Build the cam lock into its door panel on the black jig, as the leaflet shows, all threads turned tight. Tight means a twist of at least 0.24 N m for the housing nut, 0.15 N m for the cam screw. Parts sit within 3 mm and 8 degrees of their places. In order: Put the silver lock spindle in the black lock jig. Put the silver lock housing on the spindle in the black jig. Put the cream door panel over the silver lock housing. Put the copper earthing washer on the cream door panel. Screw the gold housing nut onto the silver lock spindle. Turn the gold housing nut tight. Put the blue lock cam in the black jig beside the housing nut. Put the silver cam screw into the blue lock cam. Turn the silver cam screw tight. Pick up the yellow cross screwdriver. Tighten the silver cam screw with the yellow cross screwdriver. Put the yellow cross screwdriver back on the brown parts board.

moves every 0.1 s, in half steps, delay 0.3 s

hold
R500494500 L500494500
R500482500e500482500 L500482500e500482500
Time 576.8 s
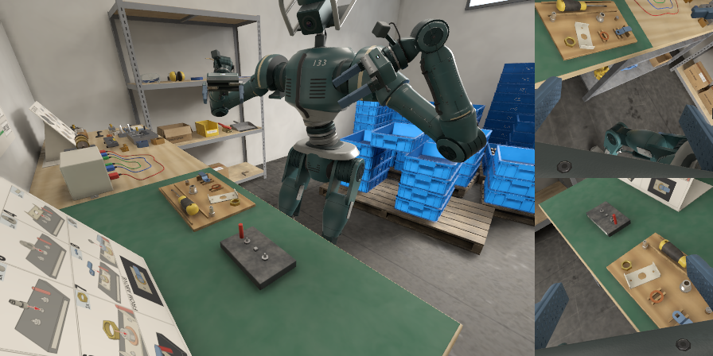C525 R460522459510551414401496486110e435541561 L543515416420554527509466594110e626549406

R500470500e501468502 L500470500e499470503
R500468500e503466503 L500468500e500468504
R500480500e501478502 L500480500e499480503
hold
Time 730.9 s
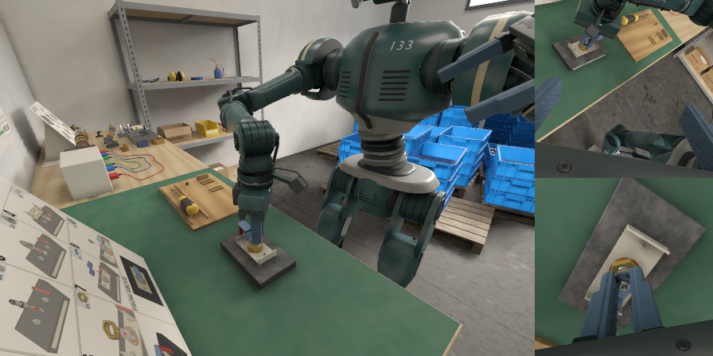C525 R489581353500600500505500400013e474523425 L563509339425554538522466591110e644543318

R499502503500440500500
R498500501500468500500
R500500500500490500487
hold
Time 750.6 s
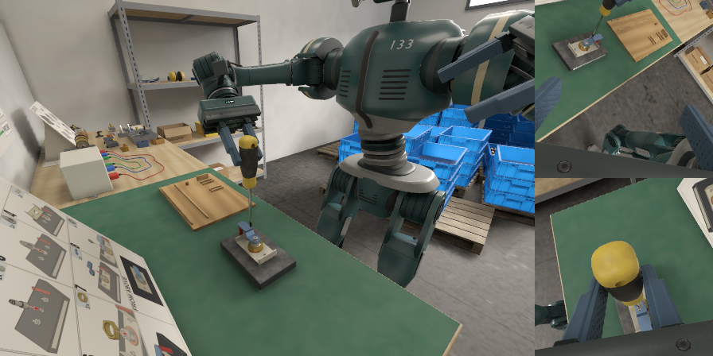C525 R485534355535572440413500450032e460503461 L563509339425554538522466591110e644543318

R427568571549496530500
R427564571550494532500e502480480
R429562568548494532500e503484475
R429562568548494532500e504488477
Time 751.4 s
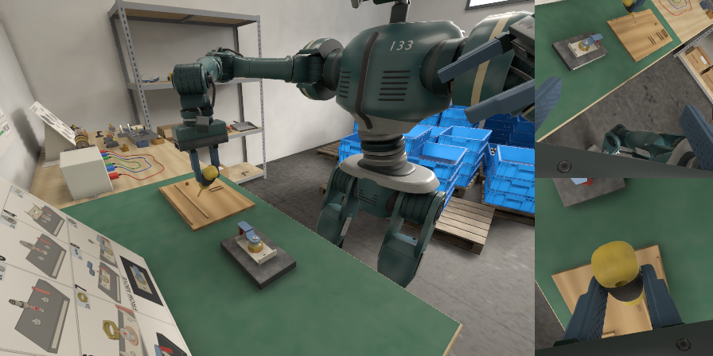C525 R458559382501600500417501445032e461496456 L563509339425554538522466591110e644543318

R433556562544494534500
R447562550535494527500
R463568532523496519500
R483566516513498510500
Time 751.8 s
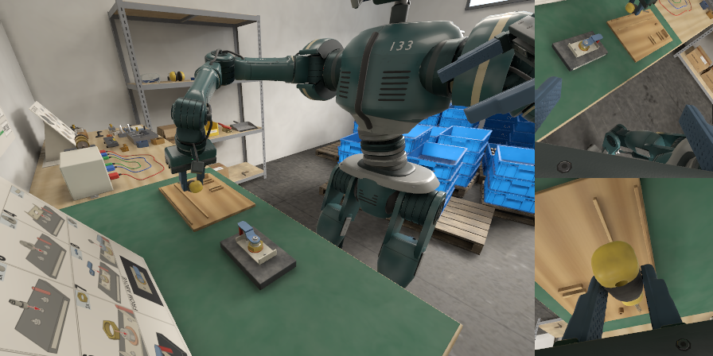C525 R442571396476591533419500442032e462498449 L563509339425554538522466591110e644543318

R496554506
R500538500
R500524500
hold
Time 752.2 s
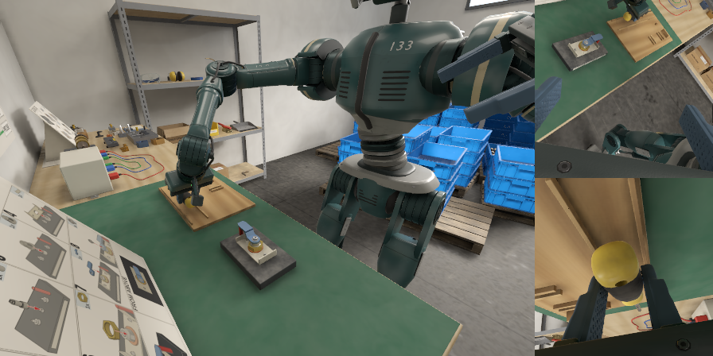C525 R436585402466582546420500440032e463505443 L563509339425554538522466591110e644543318

R500502500
hold
hold
R500500500500500500514
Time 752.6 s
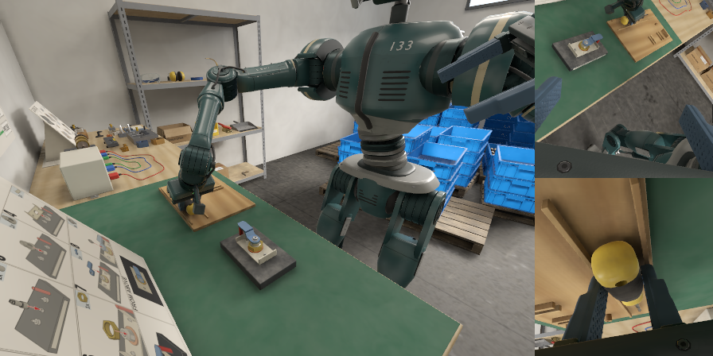C525 R436589402466582546420500440032e464508442 L563509339425554538522466591110e644543318

hold
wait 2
R503494497
R507484491
R513466484
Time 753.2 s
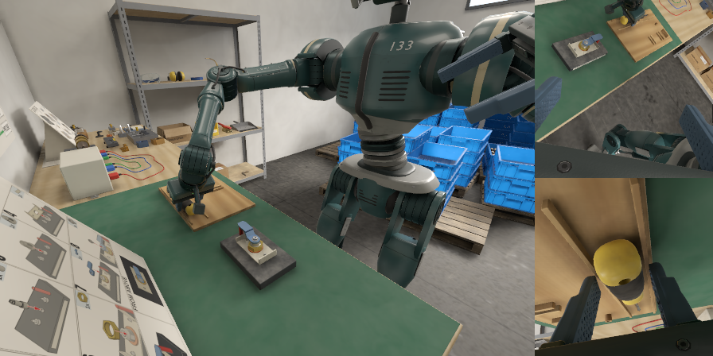C525 R436589402466582546420500440046e464508442 L563509339425554538522466591110e644543318

R518448475
R521434472
R520426475501500502500
R517424478
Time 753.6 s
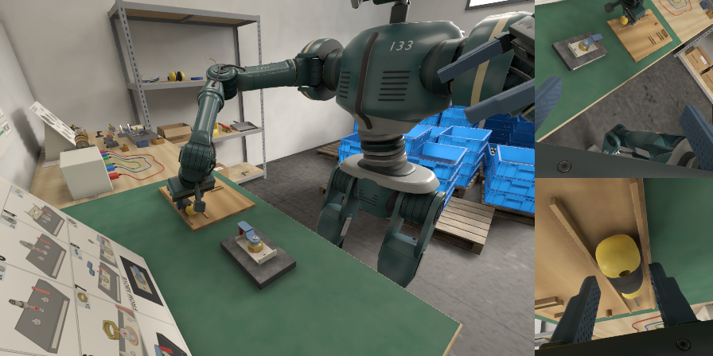C525 R437584400466582546420500440046e464505441 L563509339425554538522466591110e644543318

R514426481
R511440485
R509458490
R504476494
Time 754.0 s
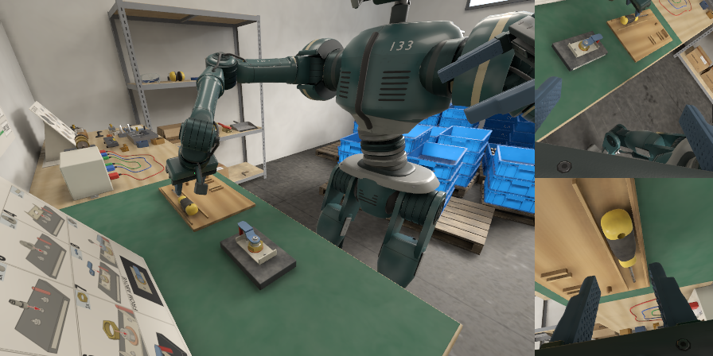C525 R441571395465582546420499440046e464499439 L563509339425554538522466591110e644543318

hold
hold
hold
hold
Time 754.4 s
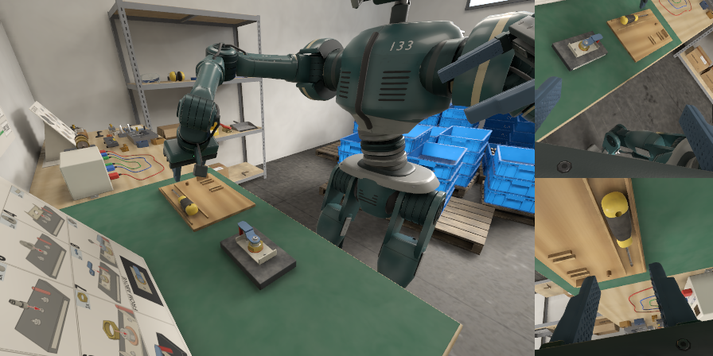C525 R443561393465582546420500440046e465494439 L563509339425554538522466591110e644543318

hold
hold
hold
hold
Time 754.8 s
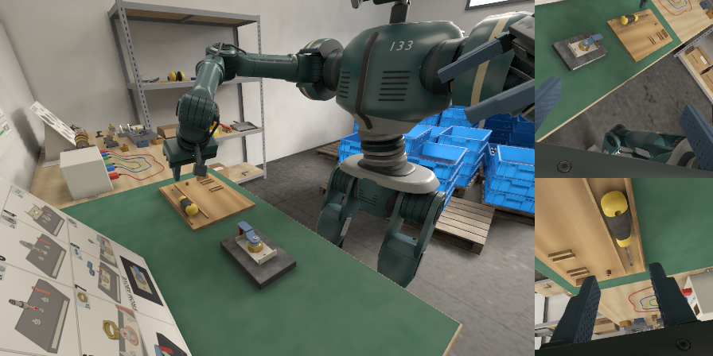C525 R443561393465582546420500440046e465494439 L563509339425554538522466591110e644543318

hold
hold
hold
hold
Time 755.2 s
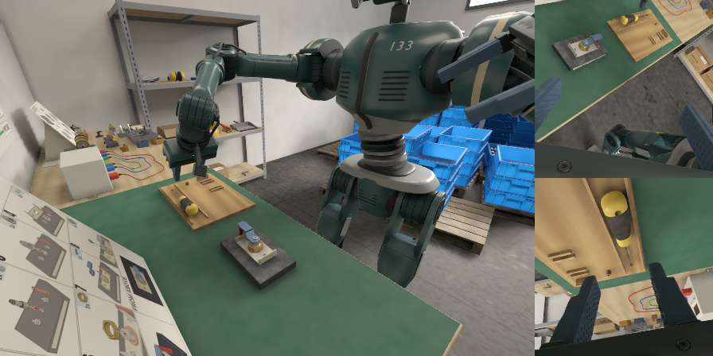C525 R443561393465582546420500440046e465494438 L563509339425554538522466591110e644543318

done
